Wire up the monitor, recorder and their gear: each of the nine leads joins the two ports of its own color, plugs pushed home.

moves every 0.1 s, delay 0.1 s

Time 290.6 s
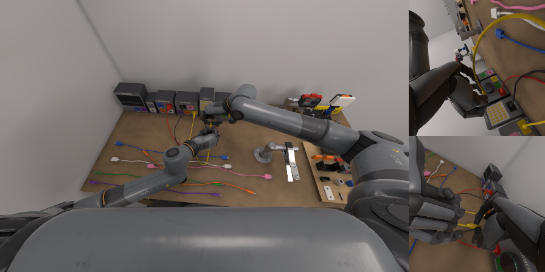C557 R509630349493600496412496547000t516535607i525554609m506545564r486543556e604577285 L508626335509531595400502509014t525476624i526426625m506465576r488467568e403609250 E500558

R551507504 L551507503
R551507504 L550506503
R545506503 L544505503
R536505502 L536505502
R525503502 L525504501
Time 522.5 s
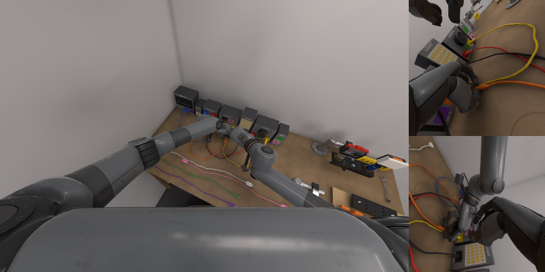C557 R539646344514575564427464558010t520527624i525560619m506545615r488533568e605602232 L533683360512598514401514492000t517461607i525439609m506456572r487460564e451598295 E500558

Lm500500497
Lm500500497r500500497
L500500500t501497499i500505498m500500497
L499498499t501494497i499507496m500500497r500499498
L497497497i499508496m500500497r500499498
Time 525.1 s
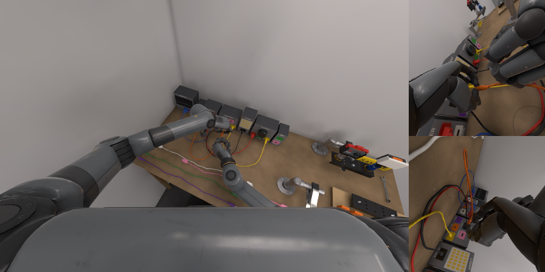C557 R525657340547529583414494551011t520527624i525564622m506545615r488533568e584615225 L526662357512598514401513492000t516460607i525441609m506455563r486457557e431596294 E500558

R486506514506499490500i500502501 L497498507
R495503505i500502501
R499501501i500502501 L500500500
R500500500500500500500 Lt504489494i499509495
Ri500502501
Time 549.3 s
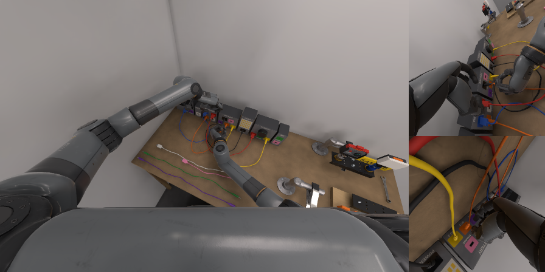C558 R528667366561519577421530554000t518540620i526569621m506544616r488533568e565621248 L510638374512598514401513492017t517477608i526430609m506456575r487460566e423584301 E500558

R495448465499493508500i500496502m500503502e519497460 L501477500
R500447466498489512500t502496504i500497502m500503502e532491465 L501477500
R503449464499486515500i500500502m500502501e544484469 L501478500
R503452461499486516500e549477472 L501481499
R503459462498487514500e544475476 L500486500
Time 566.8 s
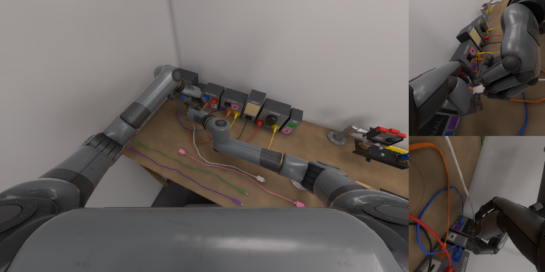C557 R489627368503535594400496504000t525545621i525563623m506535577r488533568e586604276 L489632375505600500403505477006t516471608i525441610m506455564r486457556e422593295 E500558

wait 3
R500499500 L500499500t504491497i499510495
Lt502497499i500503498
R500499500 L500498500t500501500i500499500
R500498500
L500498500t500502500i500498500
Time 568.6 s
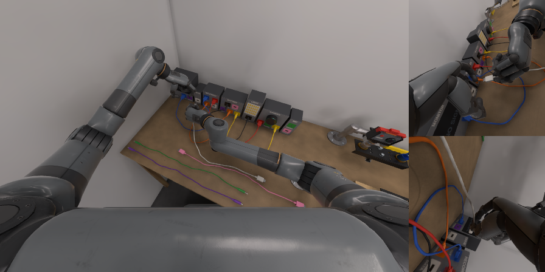C557 R488627371508535593401496510000t525545621i525563623m506535577r488533568e584604277 L475619381505600500403505477025t517482608i527425609m506457574r487460566e417587297 E500558

R483524538499525499500
R487526538499522499500e439503514 L499501500
R495524534499515500500
R502516522499508500500 L501501499
R504508509
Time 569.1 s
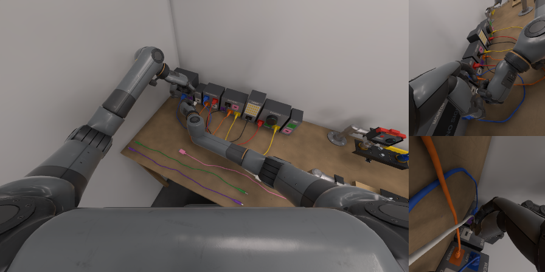C557 R484640388539537584410497543000t525545621i525563623m506535577r488533568e557608282 L475620381506600500403505476025t517482608i527425609m506456575r487460567e417587297 E500558

R503503503
R501501501 L500500500
hold
hold
hold
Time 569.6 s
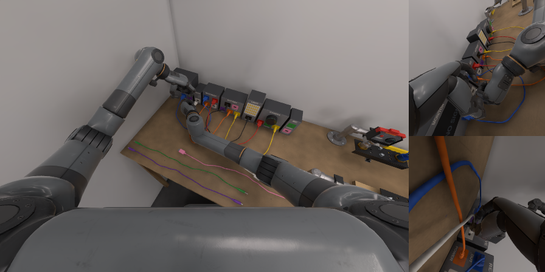C557 R485641390540537584410497544000t525545621i525563623m506535577r488533568e554608284 L475620381505600500403505477025t517482608i527425609m506456575r487460567e417587297 E500558

R502499500501499501500
R502499500501497502500
R502499500501497503500
R503499501500498503500
R503499502500498502500
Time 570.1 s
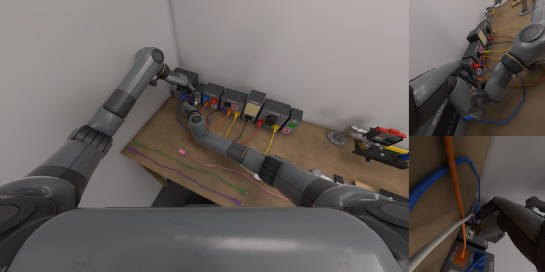C557 R485641390536537585409494541000t525545621i525563623m506535577r488533568e556608283 L475620381505600500403505477025t517482608i527425609m506456575r487460567e417587297 E500558

R502499503
R501499503
R501500503
R501500503
R501500503
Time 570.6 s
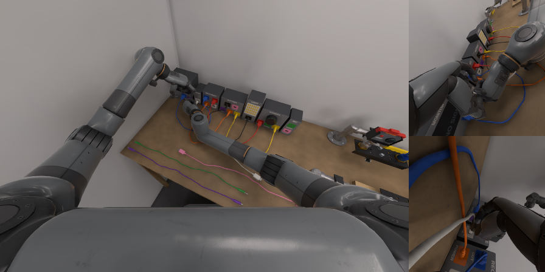C557 R486641392534538586409493540000t525545621i525563623m506535577r488533568e558607284 L475620381505600500403505477025t517482608i527425609m506456575r487460567e417587297 E500558

hold
R502500502t501500501
hold
Rt502501501
Rt501504500
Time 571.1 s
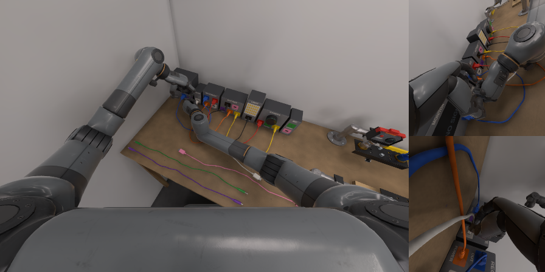C557 R486640392534538586408492539000t526541623i525559622m506535577r488533568e558607284 L475620381505600500403505477025t517482608i527425609m506456575r487460567e417587297 E500558

Rt500509498
Rt498514496
hold
hold
R501500501
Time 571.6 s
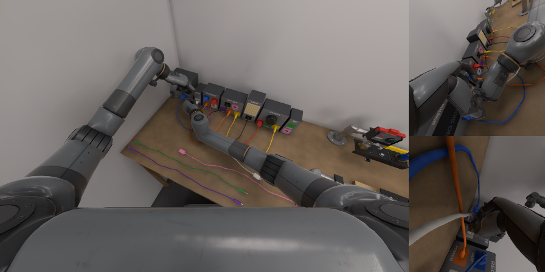C557 R486641392534538586409493540000t526541624i524555620m506535577r488533568e558607284 L475620381505600500403505477025t517482608i527425609m506456575r487460567e417587297 E500558

R500500499t498507495
R499501497t498509493
R498501496t499507493
R498500496t501506497
R498499496t502505499
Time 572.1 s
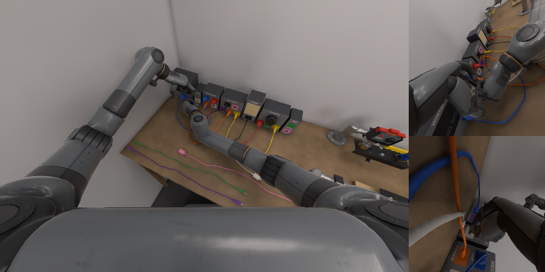C557 R486641390535538586409493540000t523541621i524552619m506535577r488533568e557608283 L474620381505600500403505477025t517482608i527425609m506456575r487460567e417587297 E500558

Rt502505500
hold
hold
L497499494500497500500
L492498485500493500500
L484497472500487500500
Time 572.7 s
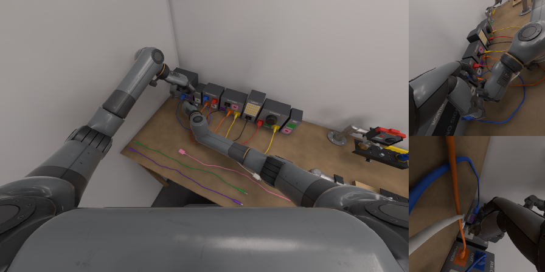C557 R485641390535538586409493540000t525540623i524551619m506535577r488533568e557608283 L474620380505600500403505475025t517482608i527425609m506456575r487460567e416588296 E500558

R500499498 L478496458500481500500
L474497449500477500500
R500499497 L472500445500475499500
R500500498 L472504445500475499500e476518432
L472508446499475500500e484515429
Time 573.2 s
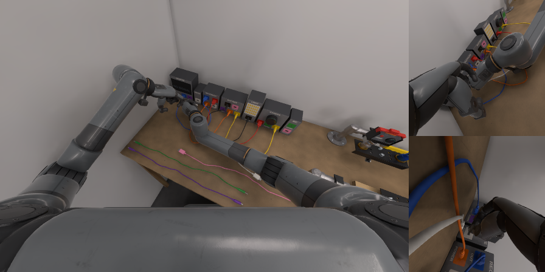C557 R485640389534538586409493540000t525540623i524551619m506535577r488533568e558608283 L462618358506600502419506442025t517482608i527425609m506456575r487460567e398598270 E500558

R500500499 L475509453499478500500
R500500499 L480509462499482500500
L487507476499488500500
R501501501499500500500 L494504489
R501501501 L498502497499499500500
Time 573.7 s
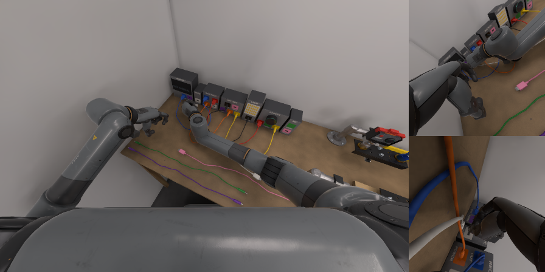C557 R485641389534538586409493540000t525540623i524551619m506535577r488533568e558608283 L449622335506600504446507416025t517482608i527425609m506456575r487460567e393603239 E500558

hold
hold
hold
Rt500483501i501510504
Rt501477501i502515505
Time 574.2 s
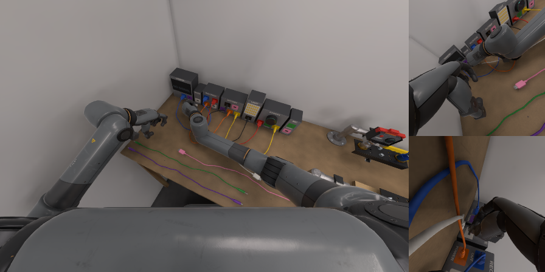C557 R485641389534538586409493540000t525540623i524551619m506535577r488533568e558608283 L449622334506600503447506416025t517482608i527425609m506456575r487460567e393603238 E500558

Rt500477501i501515505
Rt500486500i501515503
Ri501514502
Ri501513501
Ri501512500
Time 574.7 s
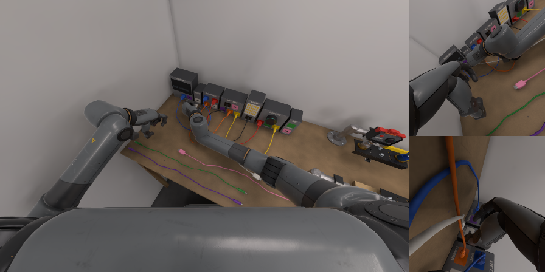C557 R485641389534539586409493540022t525515624i526573625m506535577r488533568e558608282 L449622334506600503447506416025t517482608i527425609m506456575r487460567e393603238 E500558

hold
hold
R497492492
R496484482
R501479471
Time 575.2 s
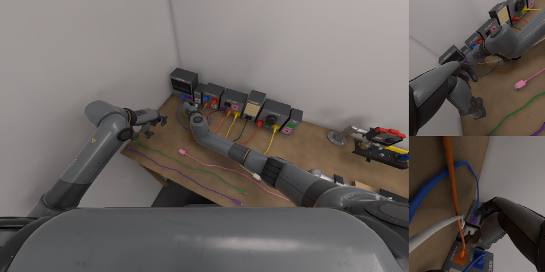C557 R485640388534539586409493540029t525514624i527584625m506535577r488533568e558609282 L449622334506600503447506416025t517482608i527425609m506456575r487460567e393603237 E500558

R507478465
R507484473
R504493487 L501500500
R501498497
hold
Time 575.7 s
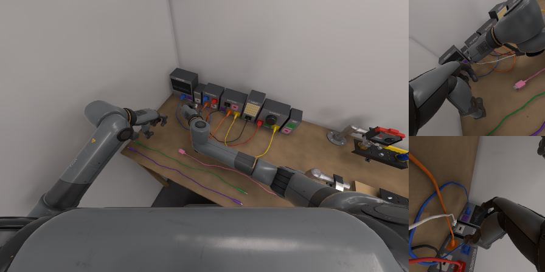C557 R487631375534539586409493540029t525514624i527585625m506535577r488533568e566612275 L449622334506600503447506416025t517482608i527425609m506456575r487460567e393603238 E500558

hold
hold
R507496497 L503500504501501501500t500497500i500503500
R515493493500499500500 L506502510501504501500t500491500i499508500
R528487488500498499500 L512504518502508501500t500488500i499512500
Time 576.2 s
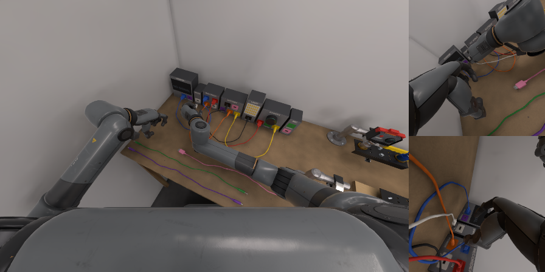C557 R488630374534538586409493540029t525514624i527585625m506535577r488533568e567612274 L449622335505600504446506416024t517482608i526426609m506456575r487460567e394603239 E500558

R538480483500497499500e543494486 L518505526503512501500i499510500
R546477479500497500500e550489483 L523506532503515501500t500494500i499505500
R549476477500498499500 L525507537503517501500t500506499i500501499
R550475477500498499500 L526507539504517501500t501502499i500505498m500500498r500500498
R550475477500497499500 L526507539504517501500t500502500i500501500m500500499r500500501
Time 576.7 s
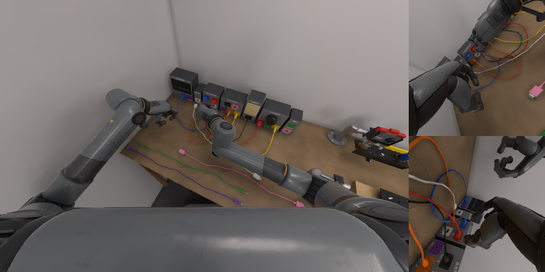C557 R508619364531538587407494535029t525514624i527585625m506535577r488533568e590607266 L459625350504600507428508432007t517471608i525438609m506456575r487460567e396602257 E500558

R551476477500497499500 L526507538504518502500t500498500m500500501r500500501
R552477476500498499500 L527507539505518501500t499497500m500500501r500500501
R552480476500498499500 L526507539505518501500t500498499i500502499
R552481476500498499500 L525508538504517501500t501494498i500506497m500500497r500500497
R550484477500498499500 L523511534503515501500t500499500i500501500m500500499r500500499
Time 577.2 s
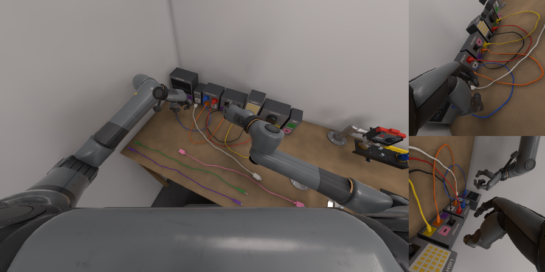C557 R536607351526538589405496530029t525514624i527585625m506535577r488533568e616588246 L474630372505599513409510460007t517471607i525439609m506456575r487460567e407597281 E500558

R548485477500497499500e519446450 L520516529503513501500t500499501i500497502m500500501r500500501
R546486478500497499500e508455449 L514520521503510500500i500496502m500500502
R543488479500498499500 L509523513502506500500r500500501
R541489481500499499500 L504525508501504500500i500499500
R538489483500499499500 L502524504501502500500
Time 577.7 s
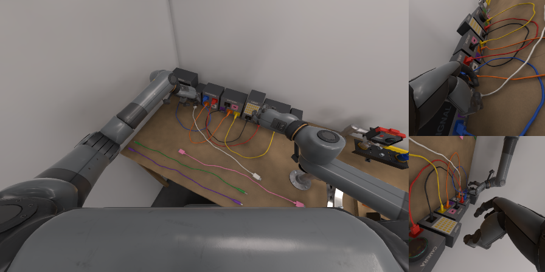C557 R561599338521538590403497524029t525514624i527585625m506535577r488533568e623564218 L483640385506598516402509481005t517469608i525439609m506456575r487460567e421592295 E500558

R530492488501499499500 L501520501
R518496494 L500511500
R508499498 L500504500
hold
R501500500
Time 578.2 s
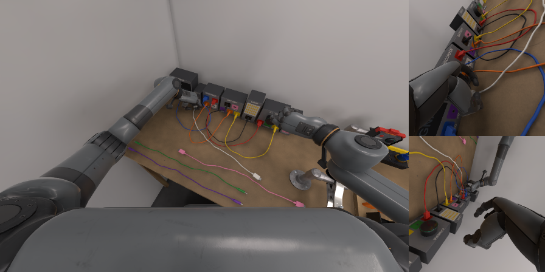C557 R574595333520537591403498522029t525514624i527585625m506535577r488533568e619560205 L484648387506598517402509483005t517469608i525438609m506456575r487460567e425593296 E500558

L499500500
hold
L500501500
L501503499500501500500
L502504499500502500500
L503504499500503499500
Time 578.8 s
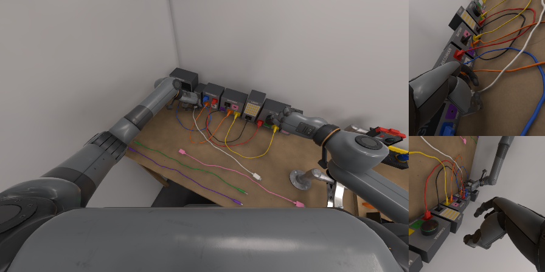C557 R574595333520537591403498523029t525514624i527585625m506535577r488533568e619560204 L484649386506598517402509484005t517469608i525438609m506456575r487460567e425593296 E500558

L503505499
L501505499500501500500
L500505499
L500505500
L500506500
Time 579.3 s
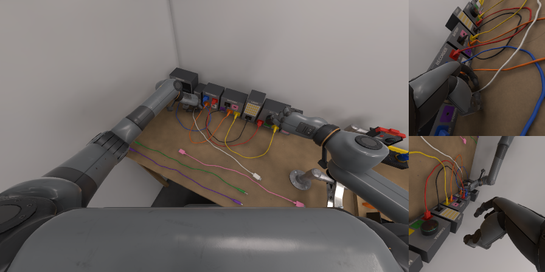C557 R574595333521537591403498523029t525514624i527585625m506535577r488533568e619560204 L485652386507598517401509487005t517469608i525438609m506456575r487460567e426593296 E500558

L500505500
L500504500
L500503500
L500500500
hold
L500500500
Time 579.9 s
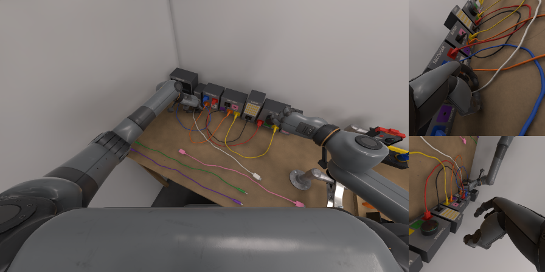C557 R574595333520537591403498523029t525514624i527585625m506535577r488533568e619560204 L485653386507598517401510487005t517469608i525438609m506456575r487460567e427593297 E500558

hold
hold
Li500501500
Lt500496500i500504500
Lt500495500i500505500
Li500505500
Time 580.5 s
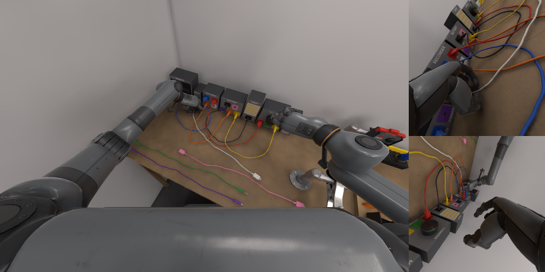C557 R574595333520537591403498523029t525514624i527585625m506535577r488533568e619560204 L485653386507598517401510487002t517467608i525440609m506456575r487460567e427593296 E500558

Lt500497500i500505500
Lt500497500i500505500
Li500505500
Lt500496500i500505499
L500500500t500496500i500505499
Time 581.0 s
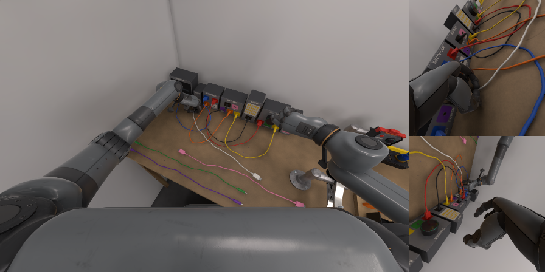C557 R574595333520537591403498523029t525514624i527585625m506535577r488533568e619560204 L485653386507598517401509487000t517462608i524447609m506456575r487460567e427593296 E500558

L500501500t500495499i500505498
Lt500499499i500502499
Lt500496497i499505497m500500498r500500498
Lt501495497m500500497r500500497
Lr500500497
Lm500500497r500500497
Lt500495498m500500497r500500497
Lm500500497r500500497
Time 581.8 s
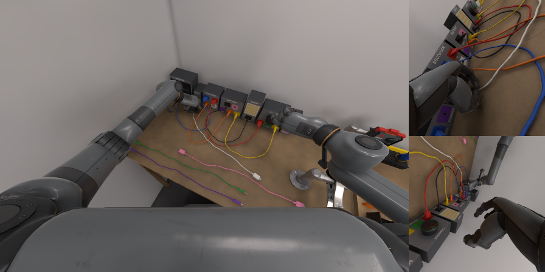C557 R574595333520537591403498523029t525514624i527585625m506535577r488533568e619560204 L485653386507598517401509487000t518462608i524448610m506456571r487460563e427593296 E500558

Lm500500497r500500497
Lt501493497i500507496m500500497r500499498
Lt501488494i499512493m500500497
Lt502484491i499515489m500500497r500499498
Li499515489r500499498
Lm500499498
L499500498m500499498r500499498
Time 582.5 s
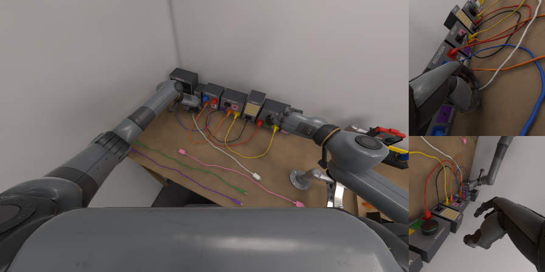C557 R574595333520537591403498523029t525514624i527585625m506535577r488533568e619560204 L485653386507598517401509487000t518461608i524449609m506456565r487459558e427593296 E500558

L497499494
L495498489r500499499
L493498486
L492498483500501500500t502487493i499513491
L492499482t501492496i500509495
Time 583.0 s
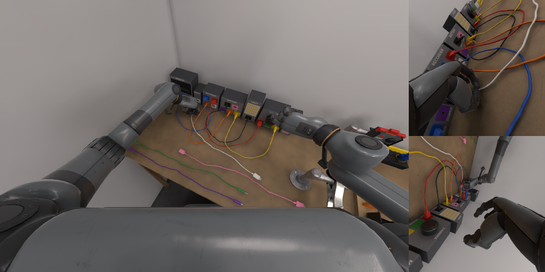C557 R574595333520537591403498523029t525514624i527585625m506535577r488533568e619560204 L483653382507598517401509487000t518461608i524449609m506455564r486457556e423596292 E500558

L492500482i499508495
L491500481t501493496
L491500481
L492500483t501492496
L494501486
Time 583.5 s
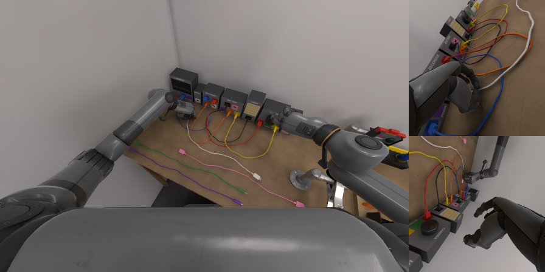C557 R574595333520537591403498523029t525514624i527585625m506535577r488533568e619560204 L479652372507598517401510487000t518462608i524449610m506455564r486457556e414600284 E500558

L495501490
L498500494
L499500497
hold
hold
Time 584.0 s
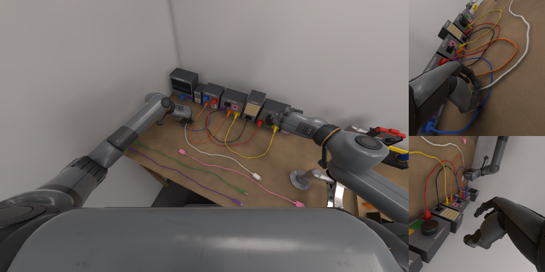C557 R574595333520537591403498523029t525514624i527585625m506535577r488533568e619560204 L476653367507598517401510487000t518462608i524449610m506455564r486457556e410601279 E500558

hold
Lt501495497i500504496m500500501r500501501
Lt500505500i501494499m500501505r500501505
Lt499513501i501484499m500503509r500501507
Lt500516500i502483500m500502508r500500507
Lt500512500m500499506r500501505
Lm500499504r500501504
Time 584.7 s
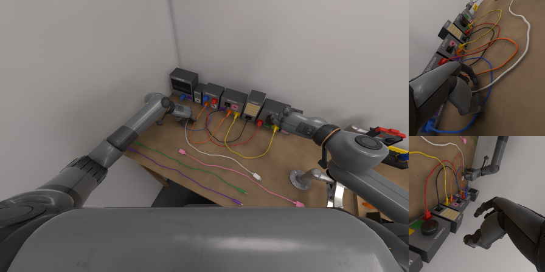C557 R574595333520537591403498523029t525514624i527585625m506535577r488533568e619560204 L476652367507598517401510487012t517474608i526433609m506457572r487458564e410601279 E500558

Lm500499502
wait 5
L500496500
L500490500
L500490500
hold
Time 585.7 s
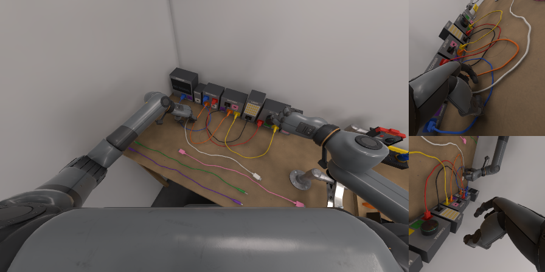C557 R574595333520537591403498523029t525514624i527585625m506535577r488533568e619560204 L476650367508598517401510487017t517477608i526431609m506456575r487459567e410601279 E500558

hold
L501497505498503501500
L504492511495508501500
L508486521492515502500
L511483528490519503500
